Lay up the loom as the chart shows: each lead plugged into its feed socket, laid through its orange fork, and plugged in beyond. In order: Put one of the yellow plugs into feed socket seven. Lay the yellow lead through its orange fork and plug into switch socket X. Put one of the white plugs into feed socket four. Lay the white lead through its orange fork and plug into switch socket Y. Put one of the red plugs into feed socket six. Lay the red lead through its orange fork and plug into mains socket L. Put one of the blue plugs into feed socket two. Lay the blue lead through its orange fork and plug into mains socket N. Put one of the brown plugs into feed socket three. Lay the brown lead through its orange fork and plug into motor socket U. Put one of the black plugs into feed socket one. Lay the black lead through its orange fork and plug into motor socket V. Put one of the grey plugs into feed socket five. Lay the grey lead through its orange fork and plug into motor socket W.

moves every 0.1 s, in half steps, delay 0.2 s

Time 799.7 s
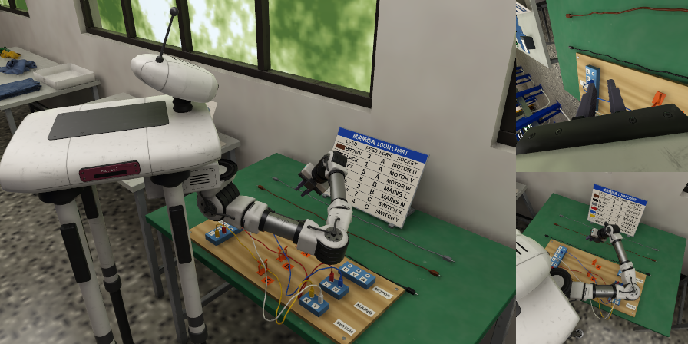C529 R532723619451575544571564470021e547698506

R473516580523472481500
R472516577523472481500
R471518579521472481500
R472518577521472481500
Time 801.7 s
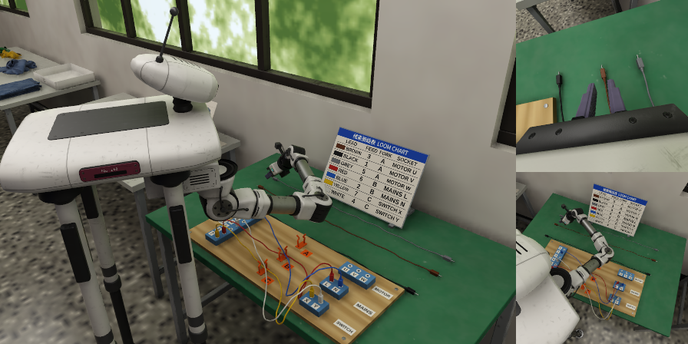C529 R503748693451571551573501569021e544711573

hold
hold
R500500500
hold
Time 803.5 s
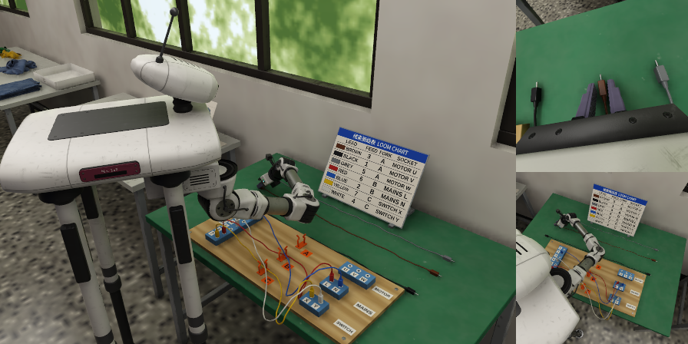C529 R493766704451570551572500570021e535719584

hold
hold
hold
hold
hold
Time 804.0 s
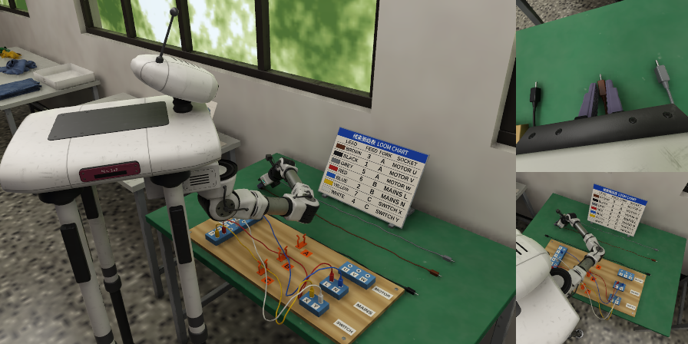C529 R493766704451570551572500570012e535719584

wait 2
R500486500
R502470496497500497500
R506452490489500489500
R511440479481500483500
R506438464476500479500
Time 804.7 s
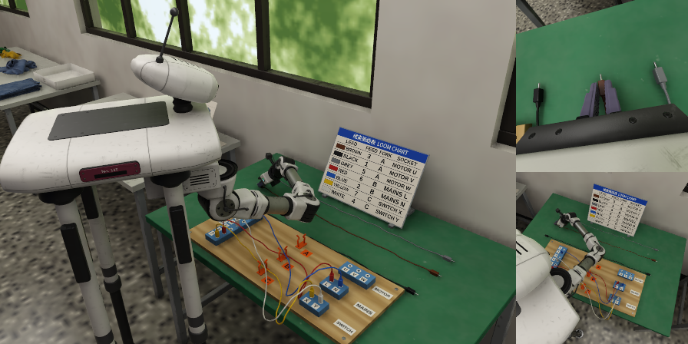C529 R493763703451571551572500570012e535717584

R501446451471500475500
R491456438470500472500
R484460428470500472500
R480464422468500472500
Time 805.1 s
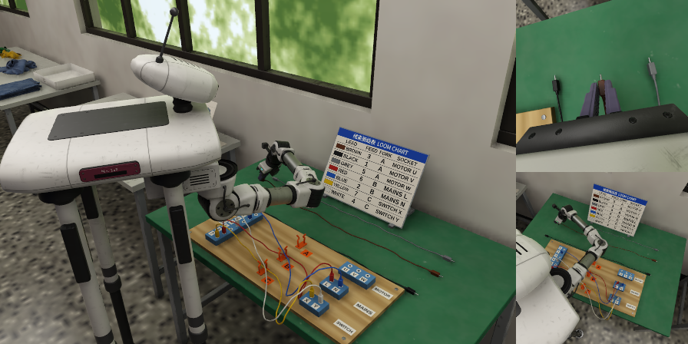C529 R495751697463584539572500569012e540702586

R480464422468500472500
R478464422468498472500
R478464422468500472500
R478462422468500472500
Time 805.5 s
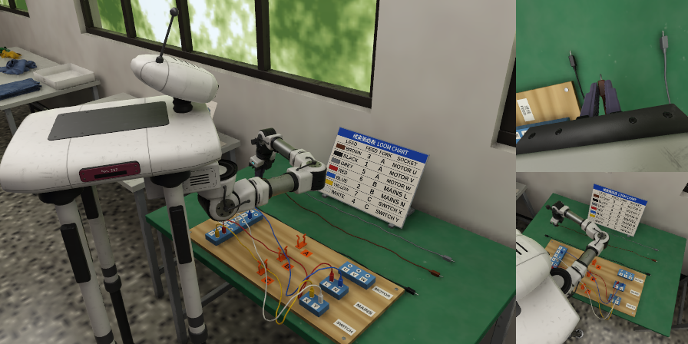C529 R491742679484597517572500569012e542683589

R478462422468500474500
R478468422468500474500e479454524
R479474420470500472500e477458525
R479484420470500472500e470442526
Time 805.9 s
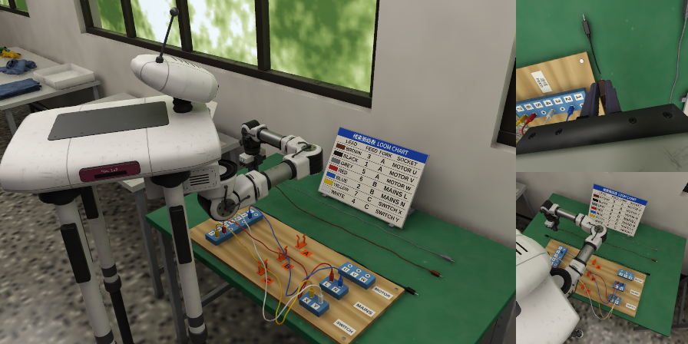C529 R488735665502600498572500569012e540673592

R478490422468500472500e461436531
R478500422468500472500e454434533
R477508421468500474500e453452535
R479518420470502474500
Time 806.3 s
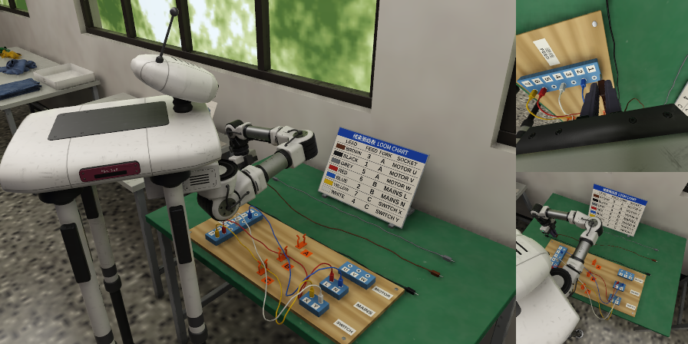C529 R483730647525594475572499569012e531659599

R478524422470502472500
R481532431473500476500e453496541
R482538445478500480500e452492538
R488544462484500487500
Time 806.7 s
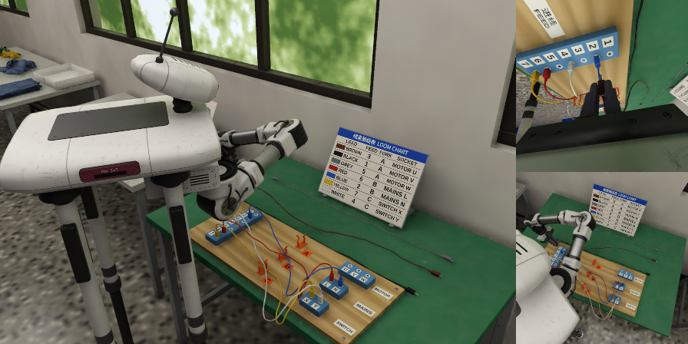C529 R479734632540582459573500569012e525657605

R493546475490500492500
R498538488
R499526497
R499512502
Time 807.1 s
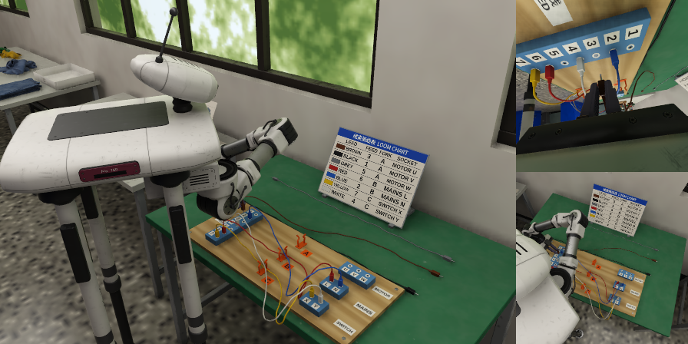C529 R477742624549571449572500569012e518659612

hold
hold
R500500500
R500502500
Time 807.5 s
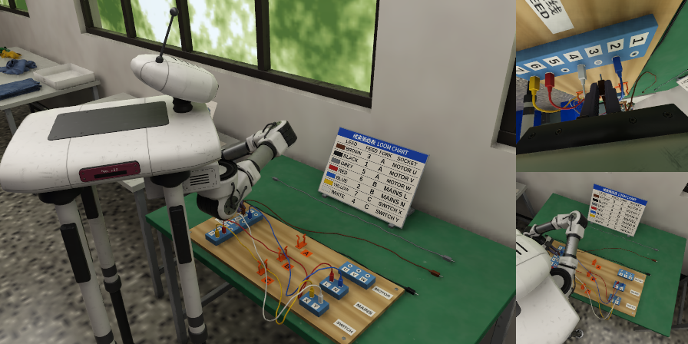C529 R477746623549571449572500569012e517661612

R498508499
R497514501
R498522504
R499526502
R500526500
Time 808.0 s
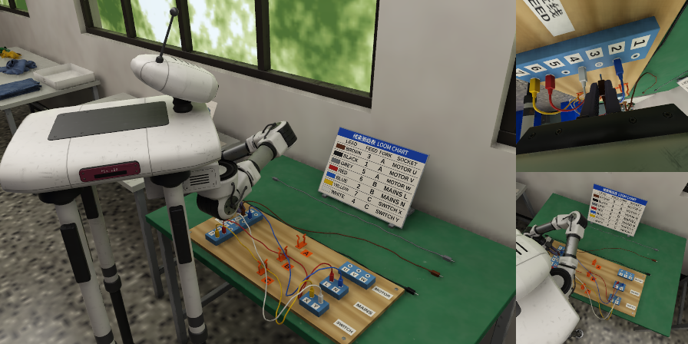C529 R476747623549571449572500569012e517662613

R500526500
R499526502
R500526500
R500522500
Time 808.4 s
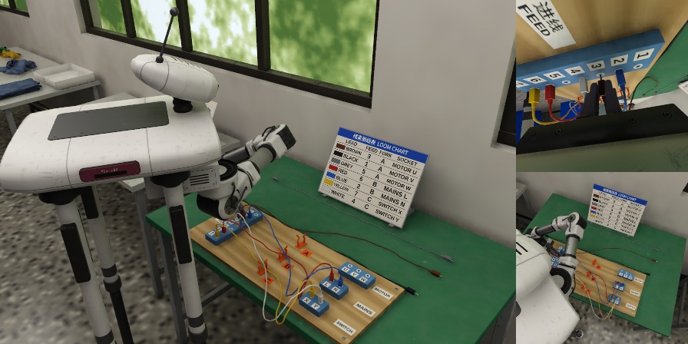C529 R476752624549571449572500569012e516666614

R500522500
hold
hold
R500508500
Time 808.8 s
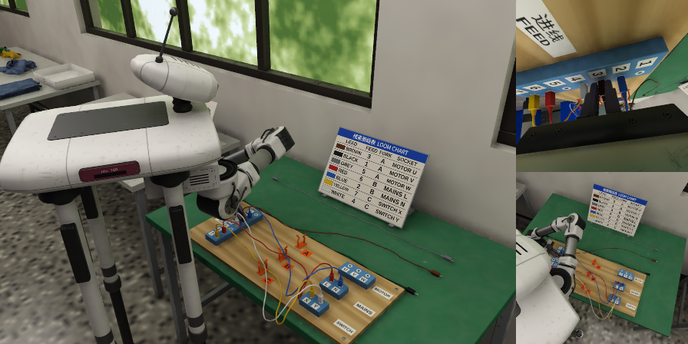C529 R476755624550570448572500569012e515668615

R500504500
R500500500
R500498500
R500496500
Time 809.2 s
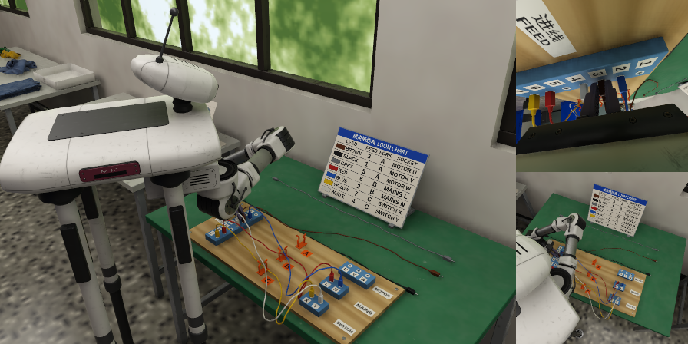C529 R476755624549570449572500569012e515668615

hold
hold
R499496502498500499510
R499496502498500499509
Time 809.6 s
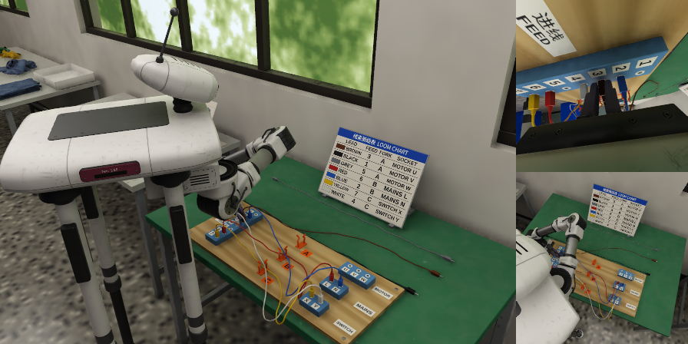C529 R476755624548571449572500569012e516667614

hold
hold
hold
hold
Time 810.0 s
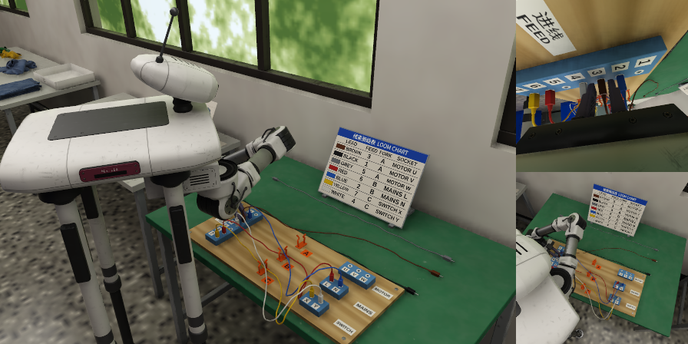C529 R476754624549571449572500569021e516667614

R498496499
R494488504
R489472511
R484454517e486468503
R489442517503504497500e483450499
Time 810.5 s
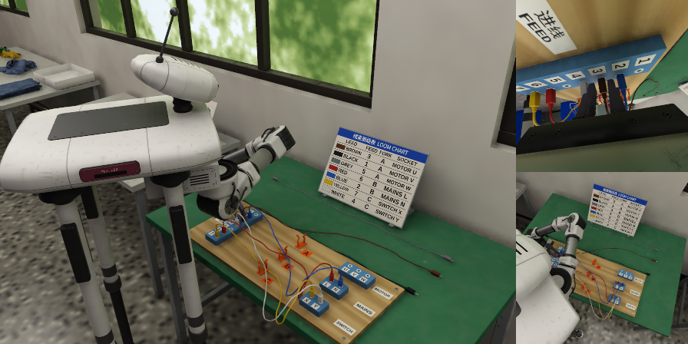C529 R476753624549571449572500569021e516666615

R497436512507508494500e490446492
R513436501509514489500e506446481
R530438491512520486500e517446470
R546442482516526483500e527440457
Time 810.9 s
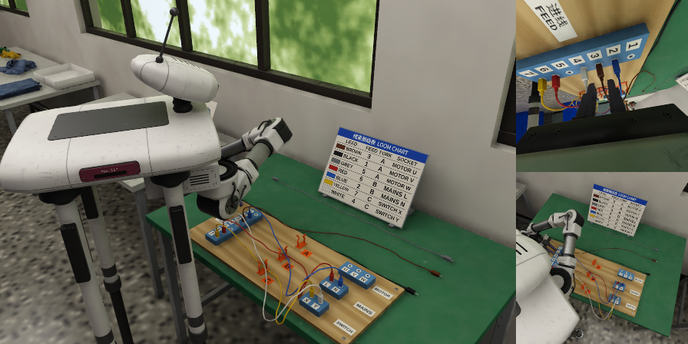C529 R474742627549571449574497567021e513658614

R555446477518528482500
R558452474519528480500
R561460473517528479500e536458446
R566468471517530479500e545480443
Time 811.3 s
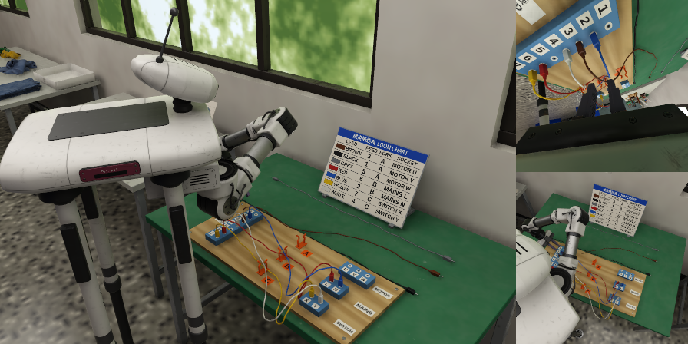C529 R484729623548571449584479550021e520642603

R571476471519530480500e553494440
R574484468520528478500e545488439
R575490466518528477500e545496439
R575492466517528479500e544500436
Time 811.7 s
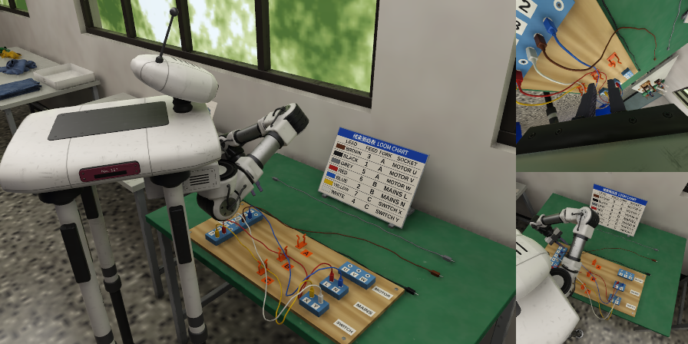C529 R496723618548571449588463531021e527639593

R577494467519528480500e537492433
R578494468519528480500e533490431
R577494467519528480500e535504432
R577494467519528480500e531502431
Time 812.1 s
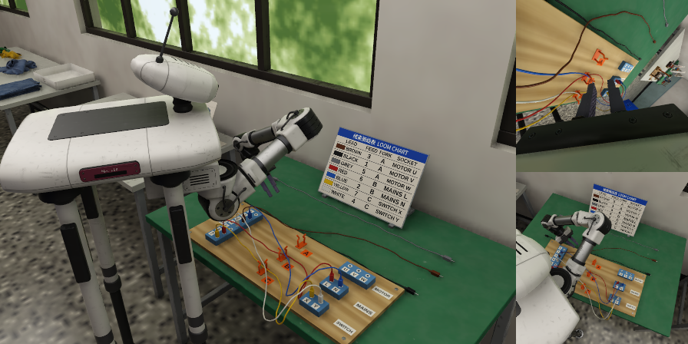C529 R511721611549571449584447506021e536638580

R577496467520528478500
R577496467518528477500e518496436
R577498467517528479500e526514433
R576500469519528480500e521512433
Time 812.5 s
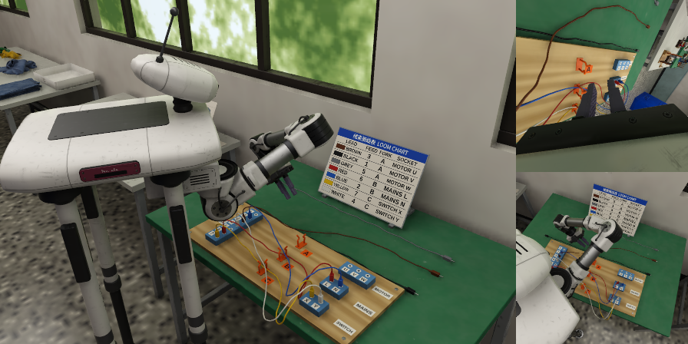C529 R528720604549571450574436481021e542637565

R576502469520528478500e512500440
R574502468520528478500
R574504468519528480500
R574506468519528480500e509510447
